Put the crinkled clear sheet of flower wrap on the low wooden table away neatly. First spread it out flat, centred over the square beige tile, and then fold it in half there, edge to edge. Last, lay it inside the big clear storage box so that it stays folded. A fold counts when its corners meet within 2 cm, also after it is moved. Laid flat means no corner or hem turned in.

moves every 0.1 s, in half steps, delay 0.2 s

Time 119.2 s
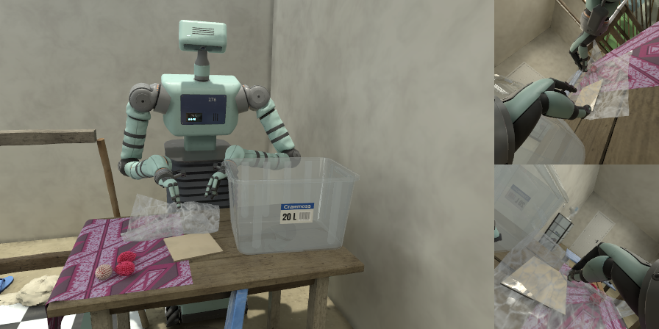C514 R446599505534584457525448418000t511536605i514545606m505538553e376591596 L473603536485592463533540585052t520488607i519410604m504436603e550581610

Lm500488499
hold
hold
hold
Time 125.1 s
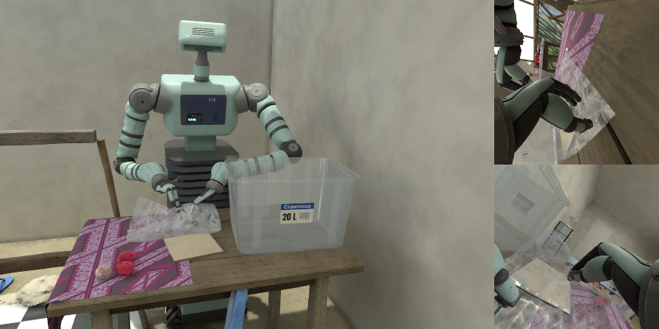C514 R445602505541579455527442423000t511536605i514545606m505538553e371589597 L463622525516587453592505540037t513486605i517437605m504436605e546568576

R501490502 L489504523500506500500
R499490503 L493508514e496498497
R499488503498502501500 L499510507500502500500e496498497
R498482505 L499506503
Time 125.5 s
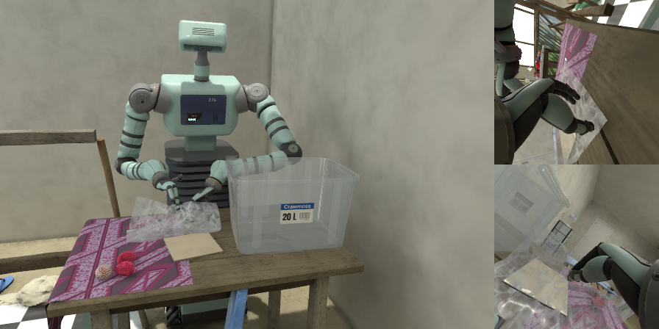C514 R445601506539580454527443423000t511536605i514545606m505538553e372590597 L460622531513587452594505535050t513492605i517429605m504429605e546569578

R498472510496502502500
R496458511495502503500
R496452511
R496458511496502502500 Lt502500500
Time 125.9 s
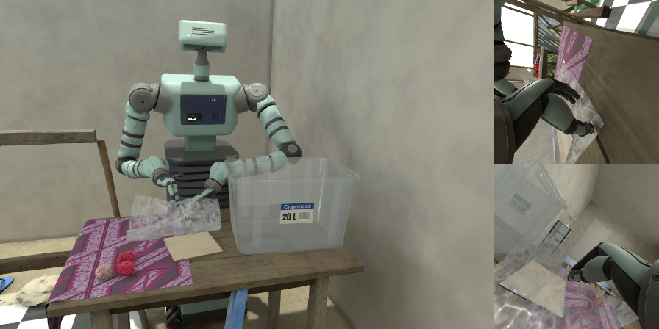C514 R445596507538579452526441423000t511536605i514545606m505538553e372590599 L460624531513587452594505534052t511493605i517429605m504429605e546569578

R497470508496502502500
R500484504
R501492502 Lt503500500
hold
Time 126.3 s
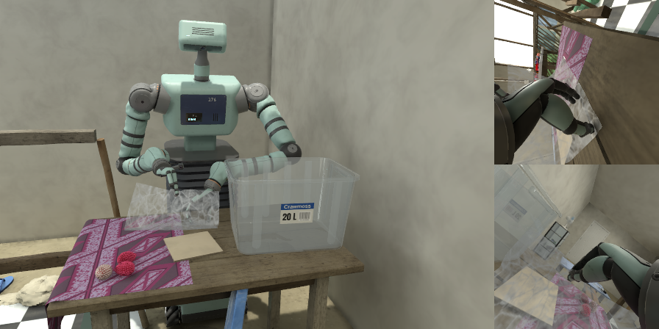C514 R444589508536579450526440425000t511536605i514545606m505538553e373590599 L460624531513587452594505534052t511493605i517428605m504429605e546569578

hold
hold
hold
L502498499t503500500
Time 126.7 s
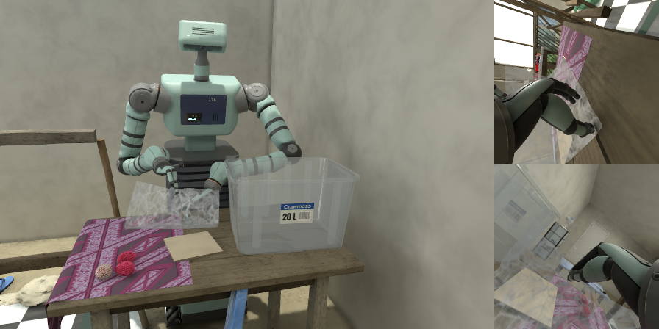C514 R444588508536579450526440425000t511536605i514545606m505538553e373590599 L460624531513587452594505534052t512493604i517428605m504429605e546569578

R502498499 L506498495
R503498496 L510500489500498500500t503499500
R505496496497498499500 L514500482
R505496496 L517500479498498501500
R503498496 L516500477498498501500
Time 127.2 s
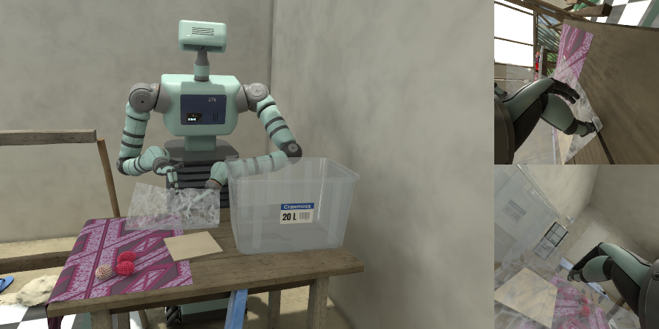C514 R445588508537578449526439425000t511536605i514545606m505538553e373590598 L462623529514587452594505535051t514492604i517428605m504429605e546568577

R503498496 L518500478497498499500t501501500
R505496496 L518500478497498499500
R505496496 L516500477498498501500
R503498496497498499500 L515500480498498501500
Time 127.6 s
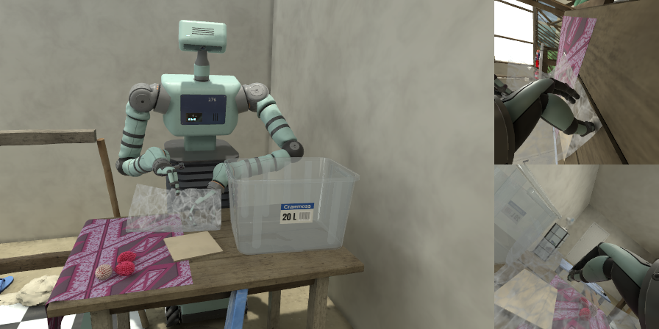C514 R445588506537578449527439425000t511536605i514545606m505538553e374590597 L465623524515586451593505536051t514492604i517428605m504429605e548566576

R503498496 L513500485t501501500
L508500489500498500500
L505500496
Lt500501500
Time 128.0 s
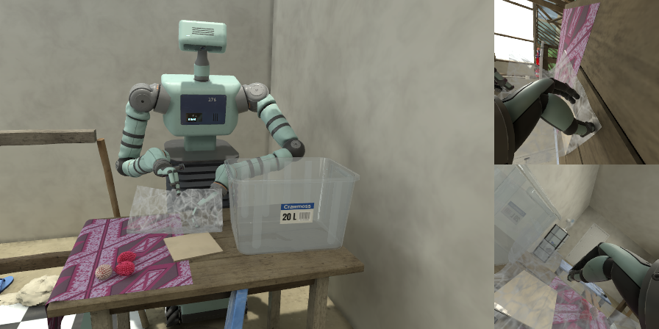C514 R446589505538577449527438426000t511536605i514545606m505538553e374590596 L467623521516586451593505538051t513493604i517428605m504429605e548565575

hold
R501498502
R498506505
R494516507500498500500
R493526510 Lt500501501
R491536513501498497500
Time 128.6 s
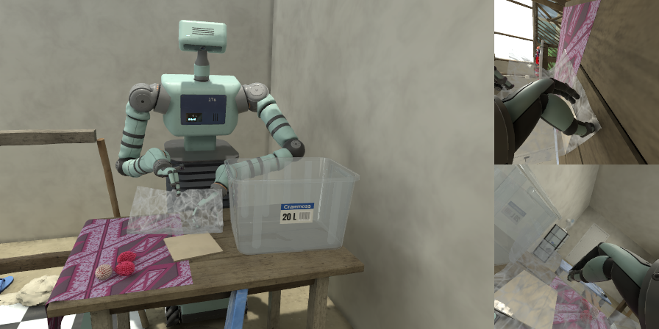C514 R446589506538577449527438426000t511536605i514545606m505538553e373590596 L468623521516586451592505538052t513493604i517428605m504429605e548565575

R489540514501496497500
R490540511 Lt501501500
R492538511500498500500
R492536511502498499500
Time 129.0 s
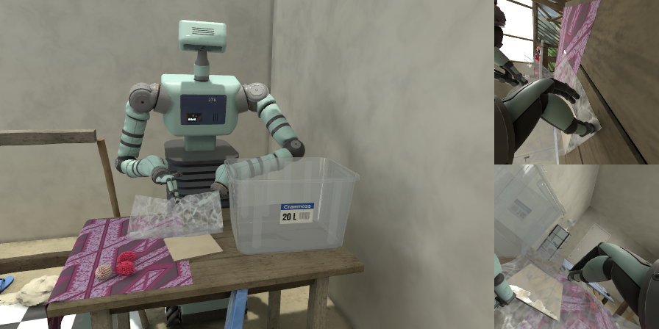C514 R444598508540577450528438427000t511536605i514545606m505538553e370588602 L468623521516586451592505538052t512493605i517428605m504429605e548565575

R493534510502498499500
R494534507500498500500
R494534507500498500500
R494532507499498498500
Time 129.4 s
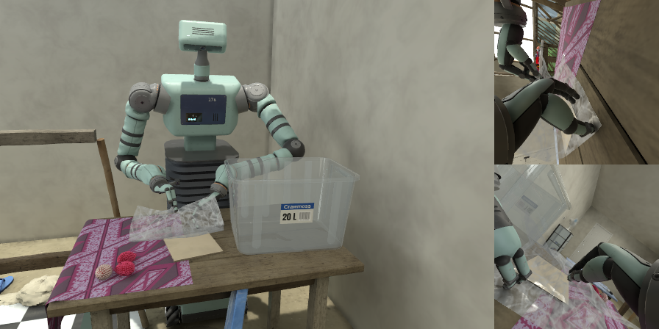C514 R442607510541577451529438427000t511536605i514545606m505538553e369588605 L468623521516586451592505538052t512493605i517428605m504429605e548565575

R496526506
R498520505500498500500
R499510503 Lt502501500
hold
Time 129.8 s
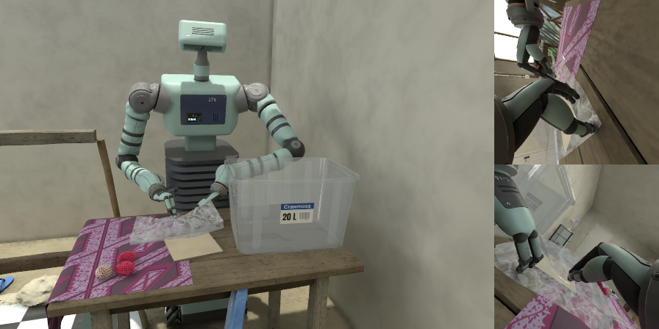C514 R441614511542576451529438427000t511536605i514545606m505538553e370588606 L468623521516586451592505538052t512493605i517428605m504429605e548565575

Lm499499500
Lt502500500
hold
hold
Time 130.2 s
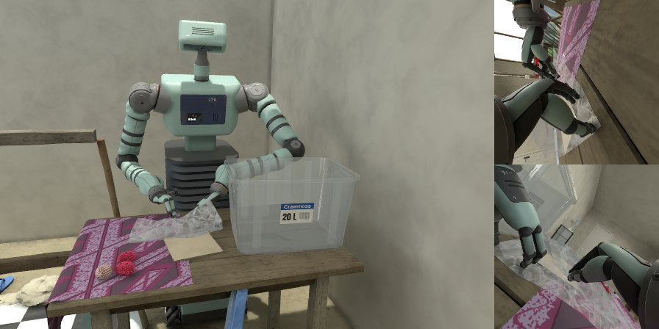C514 R441615511542577452530438427000t511536605i514545606m505538553e370588606 L468623521516586451593505538052t512493605i517428605m503428605e548565575

R498506501
R496514502
R497520504
R497526504497500499500 Lm501500500
R498522501
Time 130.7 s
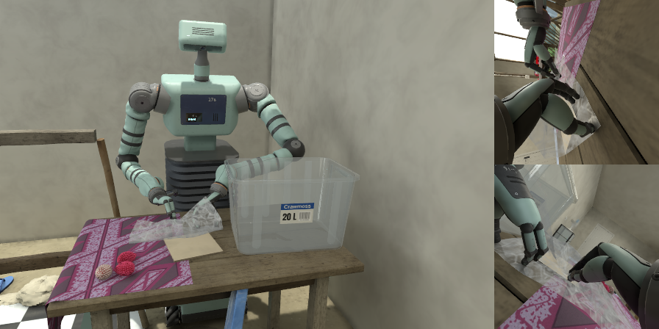C514 R441617512543577452530438427000t511536605i514545606m505538553e370588607 L468623521516586451593505538052t512493605i517428605m503428605e548565575

R499516503
R499514503
R498510501
R498506501
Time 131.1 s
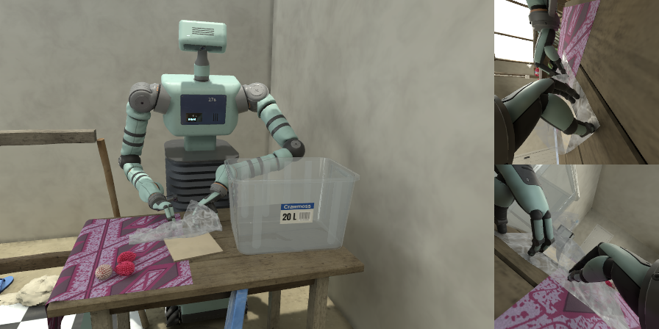C514 R440622512543576451529437428000t511536605i514545606m505538553e373588608 L468623521516586451593504538052t512493605i517428605m504428605e548565575

Lt503500500m499501500
hold
hold
hold
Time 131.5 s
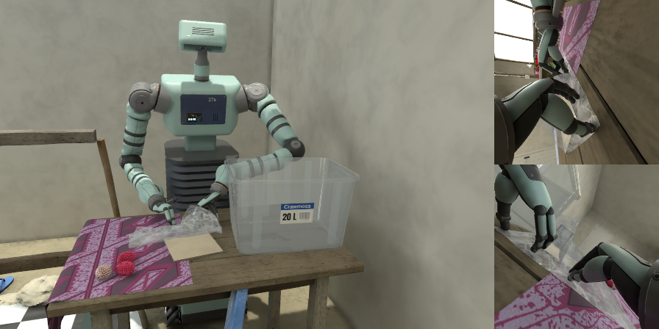C514 R440623512543576451529437428000t511536605i514545606m505538553e373588608 L468623521516586451593505538052t512493604i517428605m504428605e548565575

hold
L498494505
L497488512t503501500m500499500
L495484522498496501500t501500500
L493484532498494501500t498500500
L490480544500490500500
